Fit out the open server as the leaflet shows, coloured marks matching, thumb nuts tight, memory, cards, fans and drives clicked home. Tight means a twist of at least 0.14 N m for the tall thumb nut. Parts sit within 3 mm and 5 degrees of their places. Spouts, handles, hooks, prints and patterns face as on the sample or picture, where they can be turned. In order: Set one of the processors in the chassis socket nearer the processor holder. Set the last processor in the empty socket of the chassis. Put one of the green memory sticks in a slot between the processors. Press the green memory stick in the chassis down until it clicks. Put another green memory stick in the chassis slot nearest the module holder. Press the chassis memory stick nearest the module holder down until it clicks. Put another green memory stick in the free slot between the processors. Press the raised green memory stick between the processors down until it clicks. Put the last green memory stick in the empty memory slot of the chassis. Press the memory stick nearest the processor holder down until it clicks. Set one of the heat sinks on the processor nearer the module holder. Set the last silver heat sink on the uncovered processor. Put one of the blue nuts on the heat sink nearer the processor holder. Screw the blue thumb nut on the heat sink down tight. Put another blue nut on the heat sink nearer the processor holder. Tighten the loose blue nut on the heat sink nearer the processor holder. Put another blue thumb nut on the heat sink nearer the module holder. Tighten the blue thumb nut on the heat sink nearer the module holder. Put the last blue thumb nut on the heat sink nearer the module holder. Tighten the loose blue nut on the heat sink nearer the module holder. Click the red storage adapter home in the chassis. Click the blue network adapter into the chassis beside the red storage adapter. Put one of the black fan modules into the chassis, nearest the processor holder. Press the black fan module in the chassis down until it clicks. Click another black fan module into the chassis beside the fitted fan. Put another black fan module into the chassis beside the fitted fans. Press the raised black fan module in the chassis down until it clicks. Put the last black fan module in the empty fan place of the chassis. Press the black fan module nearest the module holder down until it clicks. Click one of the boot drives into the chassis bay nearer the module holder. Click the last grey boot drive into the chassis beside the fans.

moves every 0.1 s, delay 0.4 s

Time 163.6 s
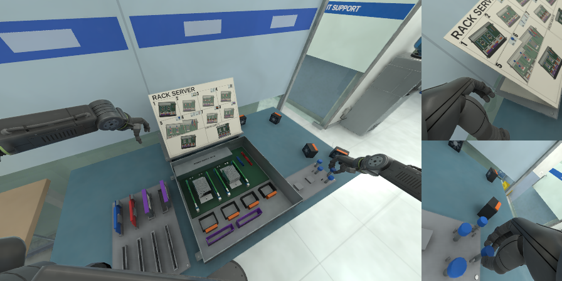C546 R649645342500600500507500600014t512526605i520552606m505553605r492534554l483533548e623569257 L428604358500600500493500400057t513496605i520425605m506426605r492466556l482467550e381545275

R500484499r500500498l500501498
R500480499t502510497r500500498
R500480499
R499483499
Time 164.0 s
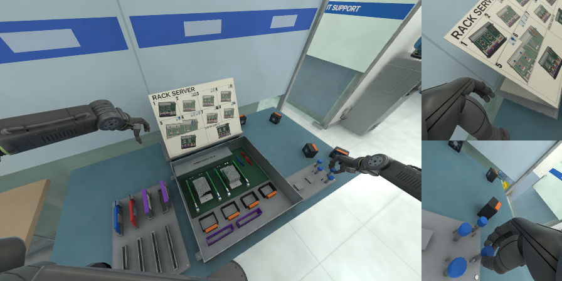C546 R649645342500600500507500600014t512526605i520552606m505553605r492534551l482533546e623569257 L428604358500600500493500400057t513496605i520425605m506426605r492466556l482467550e381545275

R499489498m500496498r500501499l500501499
R499494499
R499498499500500501500
hold
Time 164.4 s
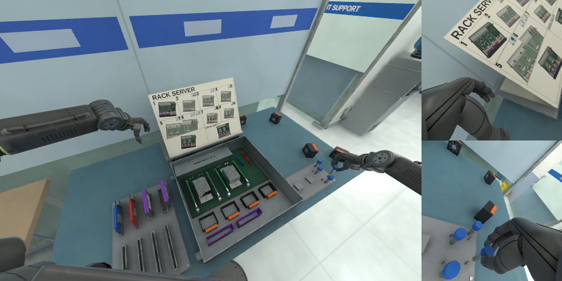C546 R649639342500600500507500600014t513526605i521552606m505553605r492533549l482534544e624566255 L428604358500600500493500400057t513496605i520425605m506426605r492466556l482467550e381545275

Rt501510497r500501499
hold
R499496499
R495486499500498500500
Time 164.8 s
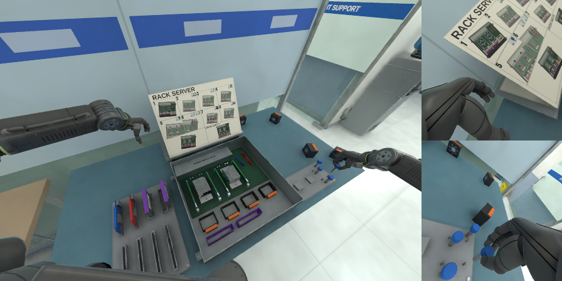C546 R649637342500600500507500600014t513526605i521552606m505553605r492534548l482535543e625565254 L428604358500600500493500400057t513496605i520425605m506426605r492466556l482467550e381545275

R489473498500495500500
R472465495500486500500
R454462493501476500500
R437469491501467500500e506487487
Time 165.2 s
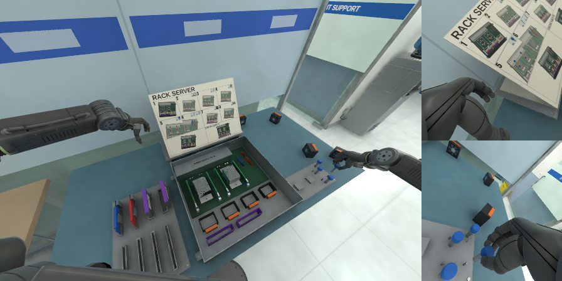C546 R648636342500600500507500600014t513526604i521552606m505553605r492535547l482535543e625565254 L428604358500600500493500400057t513496605i520425605m506426605r492466556l482467550e381545275

R428478490500462500500
R424488490500460500500
R422494489499459501500
R422498489499459501500
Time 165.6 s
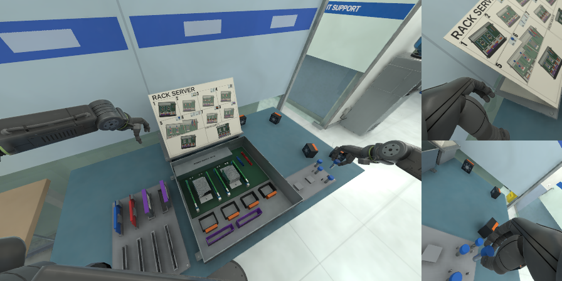C546 R638626341500600501488499599014t513526604i521552606m505553605r492535547l482535543e627561249 L428604358500600500493500400057t513496605i520425605m506426605r492466556l482467550e381545275

R421499489499458501500
R421499489500458501500
R421500489500458501500e489507531
R421500489500459501500e486506536
